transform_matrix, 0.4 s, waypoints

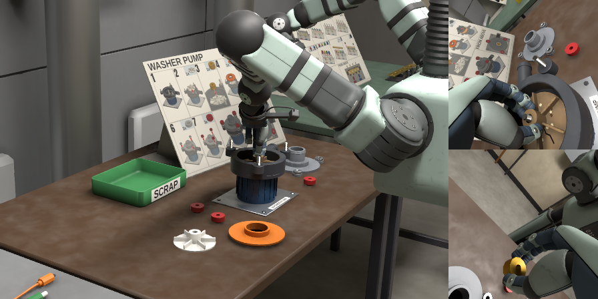R 426 -247 178, -1 -1 -100, -100 8 1, 19, tips 13 23 104, 20 54 105, 6 56 105, -9 36 46. L 428 10 105, -1 0 -100, -47 88 0, 16, tips 13 -24 104, 21 -53 105, 5 -54 105, -8 -34 53. Base. Camera -331 1405 643, 49 -81 -32, -85 -53 3
right matrix: -0.077 -0.997 -0.007 0.426 -0.997 0.077 -0.012 -0.247 0.013 0.006 -1.000 0.178; gripper: 0.019; thumb: 0.013 0.023 0.104; index: 0.020 0.054 0.105; middle: 0.006 0.056 0.105; ring: -0.009 0.036 0.046
left matrix: -0.882 -0.471 -0.005 0.428 -0.471 0.882 0.000 0.010 0.005 0.002 -1.000 0.105; gripper: 0.016; thumb: 0.013 -0.024 0.104; index: 0.021 -0.053 0.105; middle: 0.005 -0.054 0.105; ring: -0.008 -0.034 0.053
base: 0.000 0.000 0.000

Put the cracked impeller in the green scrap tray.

right matrix: -0.076 -0.997 -0.003 0.425 -0.997 0.076 -0.023 -0.247 0.023 0.001 -1.000 0.177; gripper: 0.005; thumb: 0.014 0.036 0.101; index: 0.019 0.050 0.103; middle: 0.005 0.050 0.103; ring: -0.009 0.036 0.047
left matrix: -0.881 -0.473 -0.004 0.428 -0.473 0.881 0.000 0.010 0.004 0.002 -1.000 0.125; gripper: 0.001; thumb: 0.014 -0.036 0.101; index: 0.019 -0.045 0.103; middle: 0.005 -0.047 0.103; ring: -0.008 -0.034 0.051
base: 0.000 0.000 0.001
